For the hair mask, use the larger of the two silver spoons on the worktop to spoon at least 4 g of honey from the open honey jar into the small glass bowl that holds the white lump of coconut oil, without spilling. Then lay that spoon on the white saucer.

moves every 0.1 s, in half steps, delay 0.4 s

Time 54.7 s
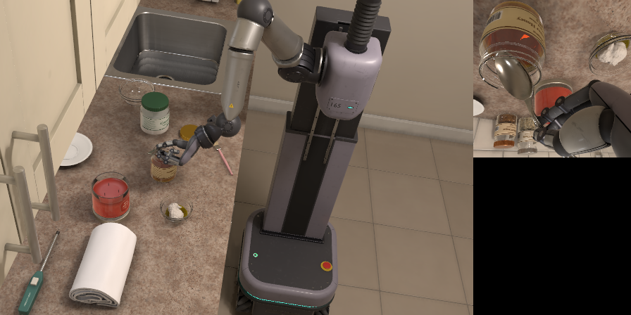C543 R477761534402505518492577437000t513532604i520543606m504543605r491536547e528674576

R502524503495502503500
R501520502495502503500
R503516501
R503510501
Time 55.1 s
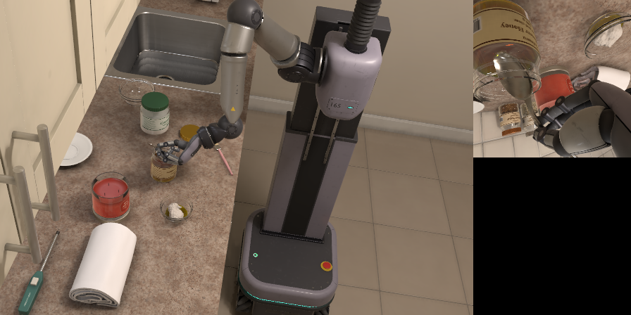C543 R477763536403504522486564425000t513532604i520543606m504543605r491536547e524678576

hold
hold
hold
hold
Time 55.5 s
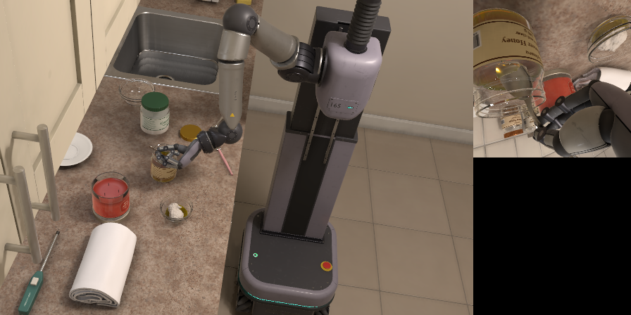C543 R477767536403503523484562423000t513532604i520543606m504543605r491536547e522681574

hold
hold
hold
hold
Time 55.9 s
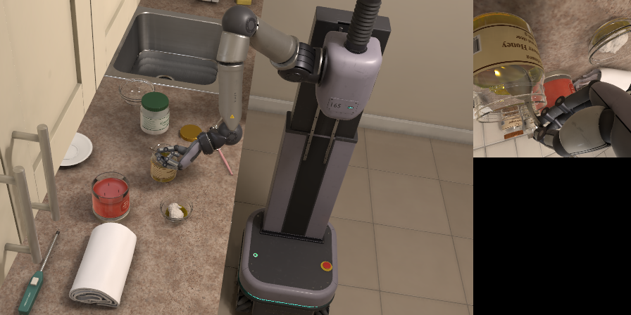C543 R477767536403503523484562423000t513532604i520543606m504543605r491536547e522681574

hold
hold
hold
hold
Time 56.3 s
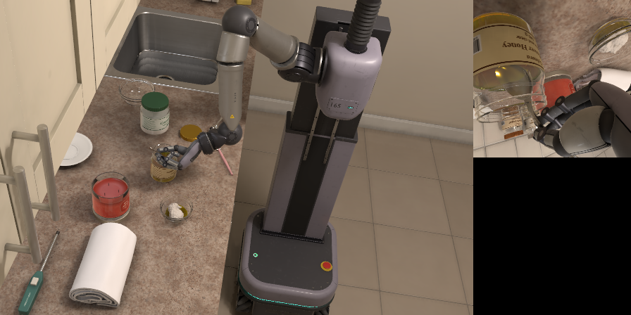C543 R477767536403503523484562423000t513532604i520543606m504543605r491536547e522681574

R502498499503498498500
R502486487529492489500
R500476477559484482500e551460487
R502474466586478475500e577454462
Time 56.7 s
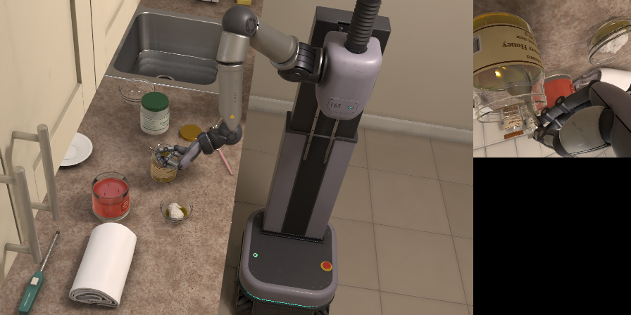C543 R477767536403503523484562423000t513532604i520543606m504543605r491536547e522681574

R506480461601472473500e599468432
R511496460608470473500e612492400
R517514463616466478500
R519526474603470481500
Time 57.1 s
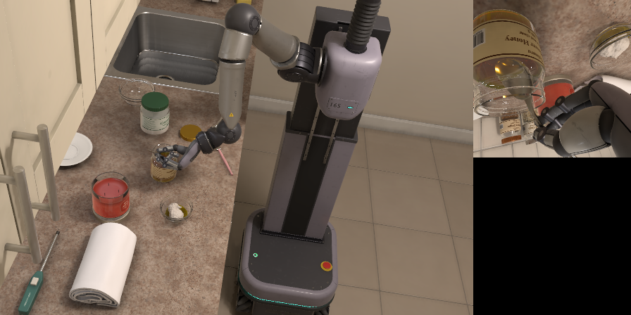C543 R476765534402505519491577436000t513532604i520543606m504543605r491536547e529676572

R515530486580482486500
R506522499549492491500
R504512502524498497500
hold
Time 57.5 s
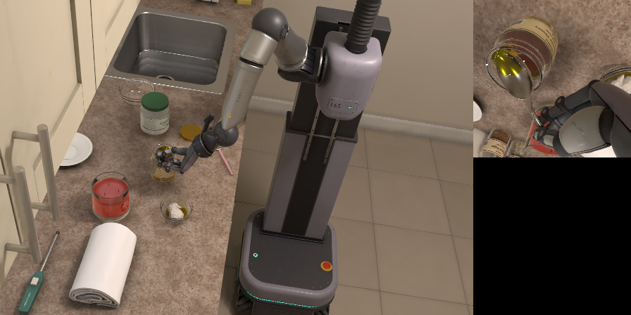C543 R478765528401509506508599493000t513532604i520544606m504543605r491536547e543677557

hold
hold
hold
hold
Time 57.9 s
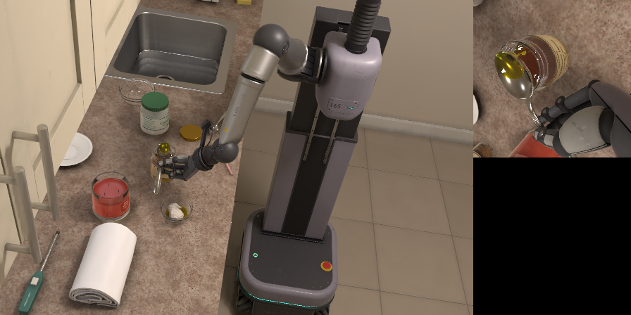C543 R479769527401512504513597522000t513532604i520544606m504543605r491536547e542681554

hold
hold
hold
hold
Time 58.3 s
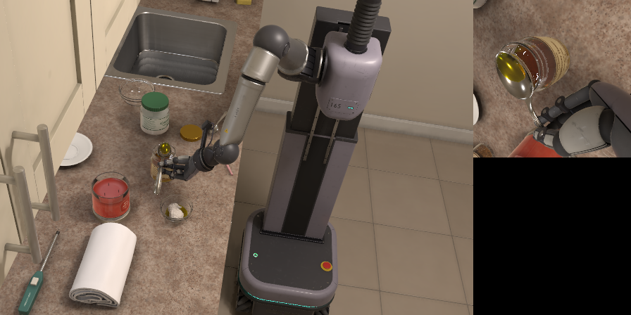C543 R479769526401512504513597523000t513532604i520544606m504543605r491536547e542681554

hold
Rt501512495i498492497m500495498
hold
hold
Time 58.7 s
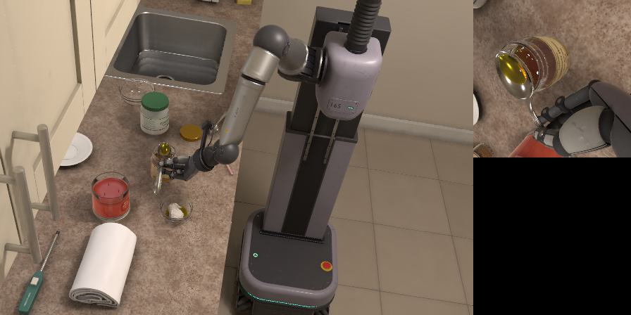C543 R479769527401512504513597523000t513532604i520544606m504543605r491536547e542681554

hold
hold
hold
hold
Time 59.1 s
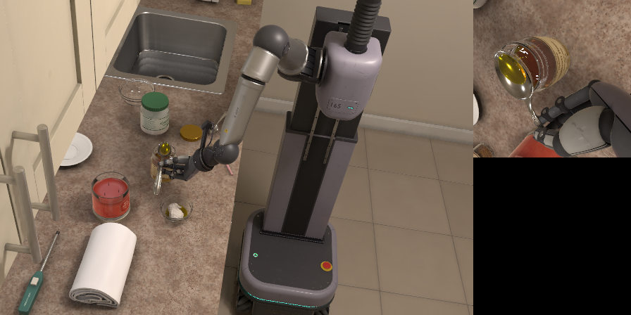C543 R479769527401512504513597523000t513532604i520543606m504543605r491536547e542681554

hold
hold
hold
hold
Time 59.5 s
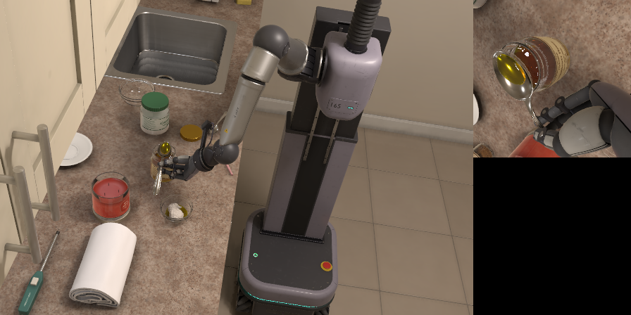C543 R479769527401512504513597523000t512532604i520543606m504543605r491536547e542681554

hold
hold
hold
hold
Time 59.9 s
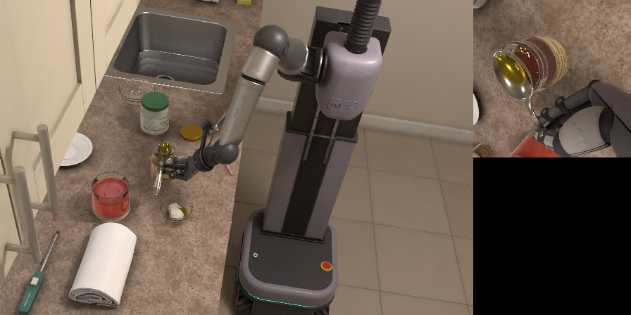C543 R479769527401512504513597523000t512532604i520543606m504543605r491536547e542681554

hold
hold
hold
R503496498
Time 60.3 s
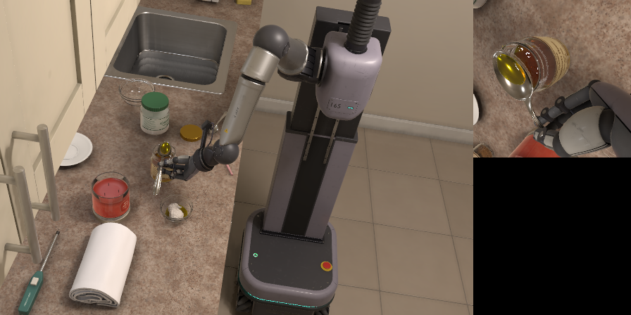C543 R479769527401512504513597523000t512532604i520543606m504543605r491536547e542681554

R507496484
R512494467499500498500
R520492441498500497500
R527488418
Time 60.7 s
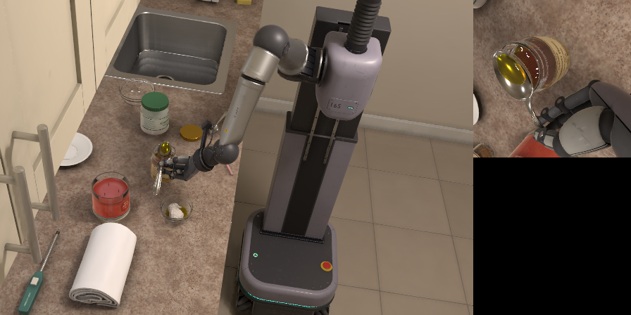C543 R479769527401512504513597523000t512532604i520543606m504543605r491536547e542681554

R531490401497500495500
R534492392495500496500
R533502393493500497500
R531510398492500498500
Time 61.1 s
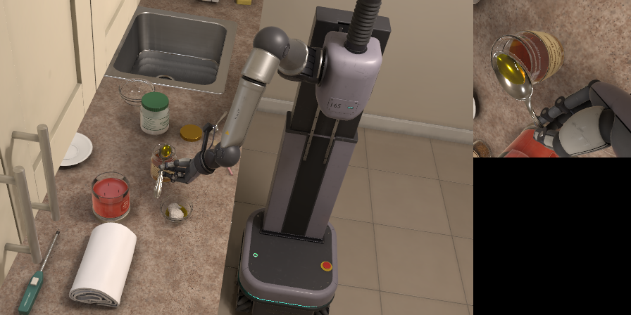C543 R481768520401513504514597522000t512532604i520543606m504543605r491536547e542683552

R530518408490498499500
R528522419488498500500
R521520435488498500500t502512496i497491497m500494497
R517516452
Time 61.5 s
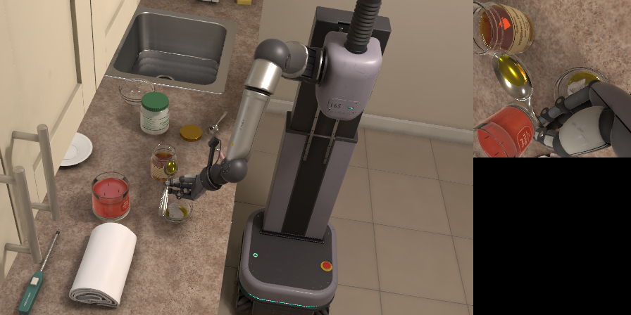C543 R486768503401515504516597519000t512532604i520543606m504543605r491536547e544691545

R511508472
hold
R503498498498500501500
hold
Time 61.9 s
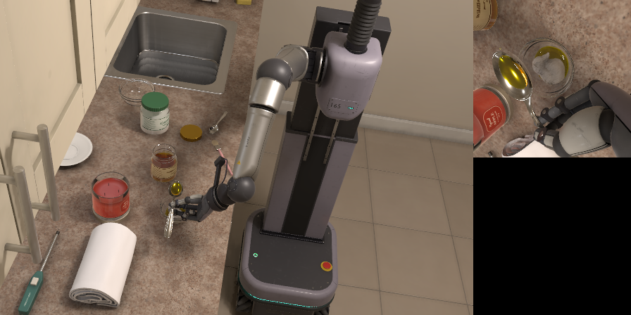C543 R490772490401516503516598514000t512532604i520543606m505543605r491536547e546700540

hold
Rt503514495i498493497
hold
hold
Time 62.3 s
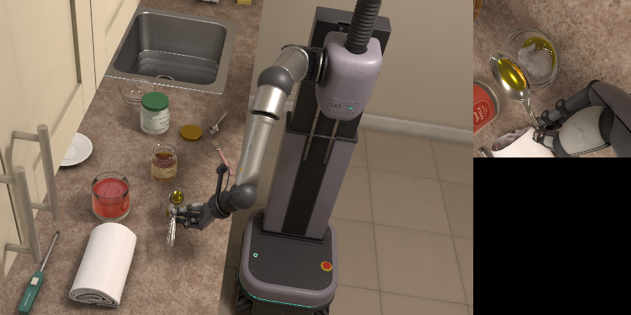C543 R491773487401516502516598513000t512531604i520542605m505543605r491536547e547701539

hold
R503498501
hold
hold
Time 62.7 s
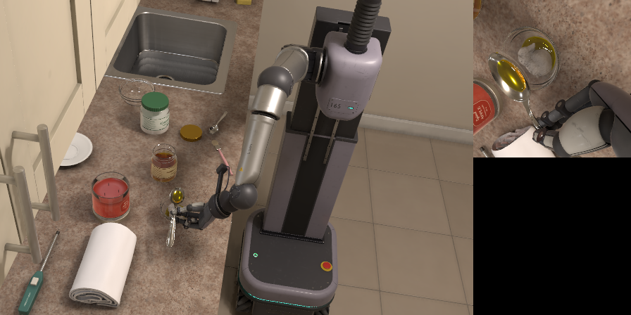C543 R491773487401516502516598512000t512531604i519541605m505543605r491536547e547701539

hold
hold
Ri499495498
hold
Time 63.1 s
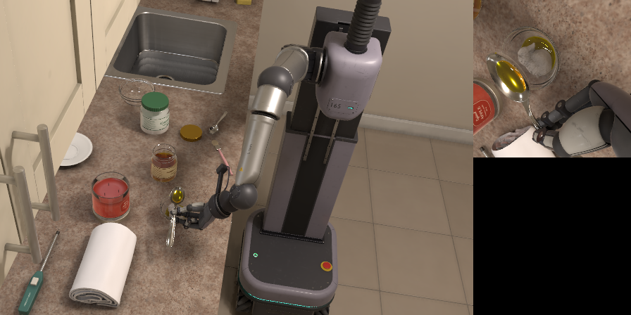C543 R491773487401516502516598512000t512531604i519541605m505543605r491536547e547702539

hold
hold
hold
hold
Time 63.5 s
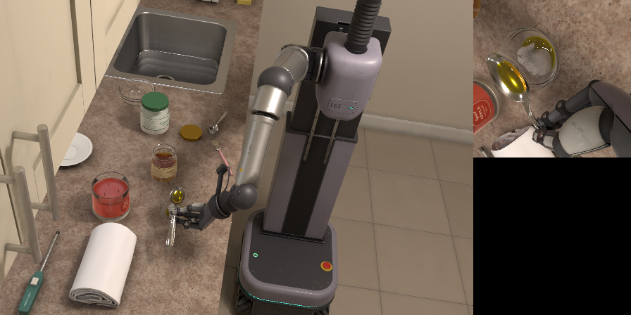C543 R491773487401516502516598512000t513531604i519541605m505543605r491536547e547702539

hold
hold
hold
hold
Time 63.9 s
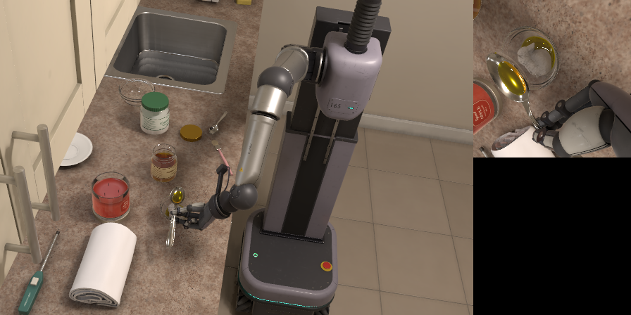C543 R491773487401516502516598512000t513531604i519541605m505543605r491536547e547702539

R501494502493500500500e491492505
R503492501484500501500
R503488501472500503500
R503486501464500506500
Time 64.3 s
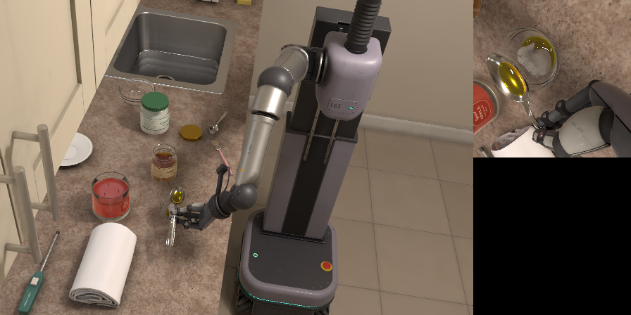C543 R491773487401516502516598512000t513531604i519541605m505543605r491536547e547702539

R503484501458500507500
R502484503455500507500
R503484505454500505500
R502486508454500505500
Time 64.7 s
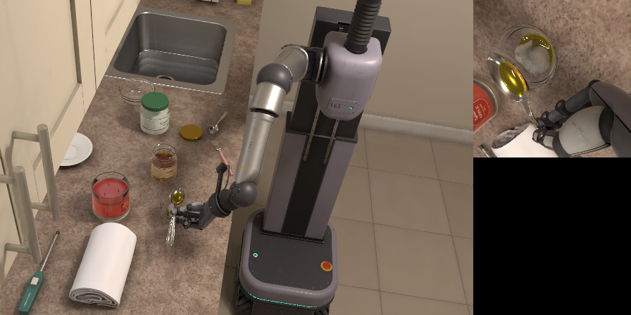C543 R491772487401515501515599503000t513531604i519541605m505543605r491536547e547697541

R504486510454500505500e547470504
R504488514455500507500e557480498
R503484517454500505500t502514495i499496498e563484496
R504484521454500505500e561488495
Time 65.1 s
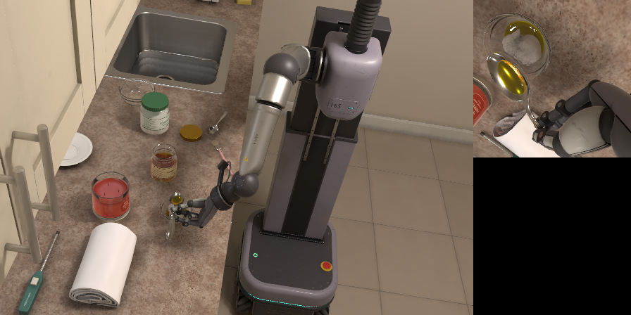C543 R491770487401511497512597477000t513531604i519541605m505543605r491536547e552691542

R505480523454500502500
R504480526454500502500
R504478526453500503500
R505480527453500503500
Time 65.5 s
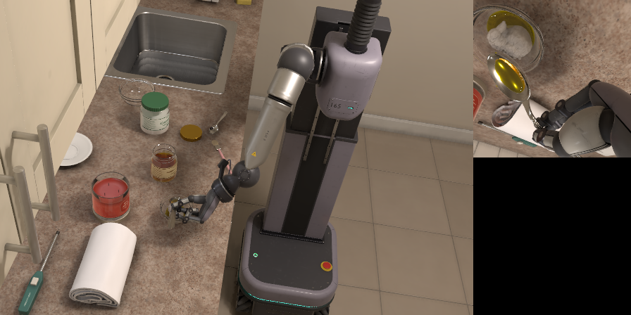C543 R491768488400507495509588453000t513531604i519541605m505543605r491536547e562688542

R505482527453500503500
R506482529453500503500
R506484529453498503500
R506488529455498504500
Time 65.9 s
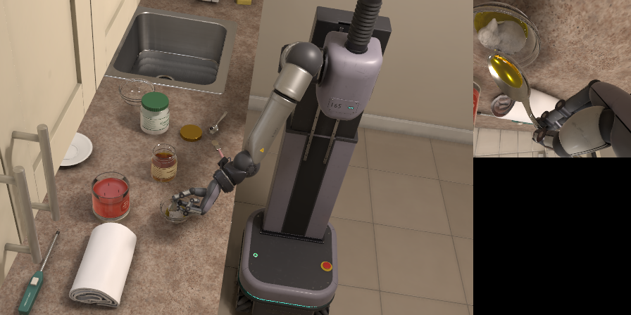C543 R491764493400504494507573432000t512531604i519541605m505543605r491536547e559683546

R505490527462498503500
R505494523469500503500
hold
hold
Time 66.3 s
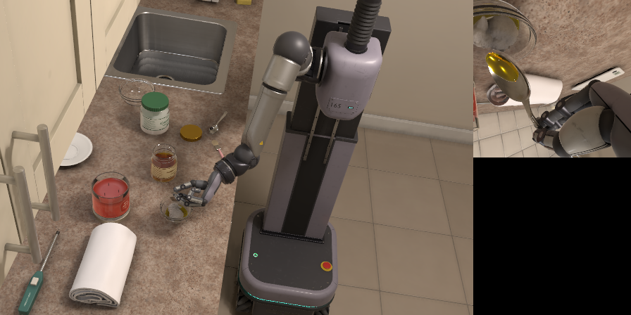C543 R491762497400501493507553415000t512531604i519541605m505543605r491536547e551681549

hold
R501498502498500501500
hold
hold
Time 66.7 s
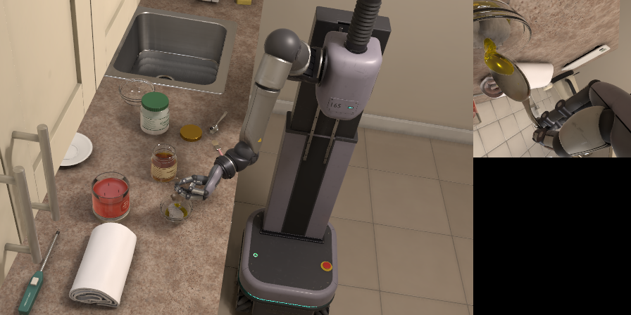C543 R492761500400499492507538408000t512531604i519541605m505543605r491536547e548681550

hold
hold
hold
hold
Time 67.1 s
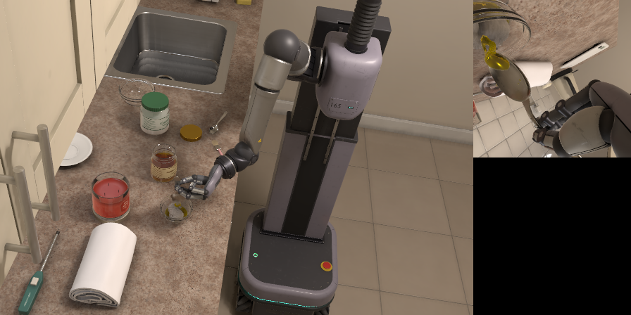C543 R492761501400498492506537407000t512531604i519541605m505543605r491536547e548682550

hold
hold
hold
hold
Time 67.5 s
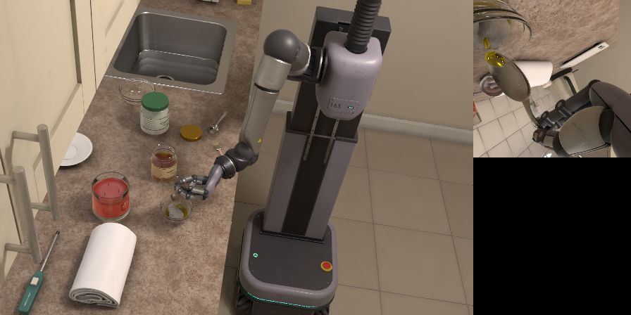C543 R492761501400498492506537407000t512531604i519541605m505543605r491536547e548682550

hold
Rt502515495i499497499
hold
hold
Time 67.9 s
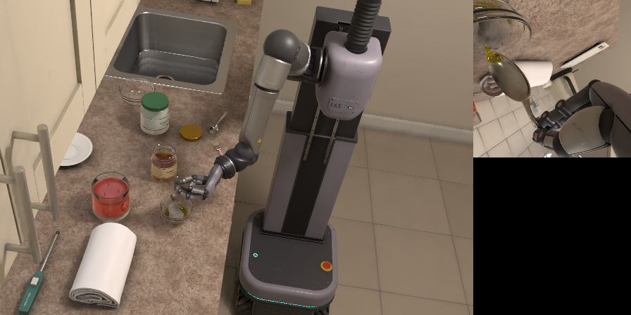C543 R492761501400498492506537407000t512531604i519541605m505543605r491536547e548682550

hold
hold
hold
hold
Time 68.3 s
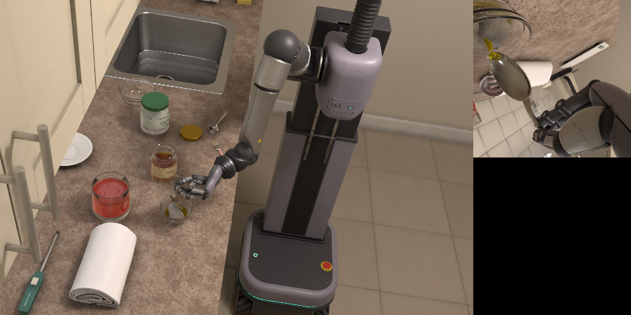C543 R492761501400498492506537407000t512531604i520542606m505543605r491536547e548682550

hold
hold
hold
hold
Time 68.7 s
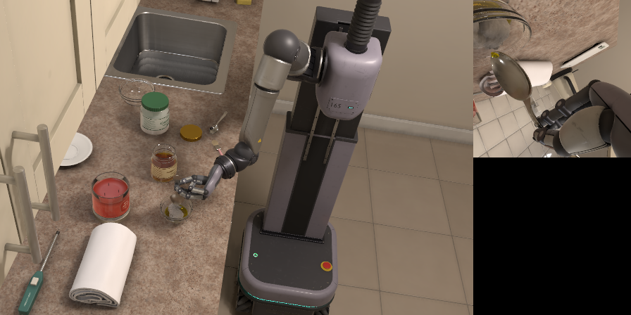C543 R492761501400498492506537407000t513532604i520542606m505543605r491536547e548682550

hold
hold
R503496498506500499500
R503494493513500499500
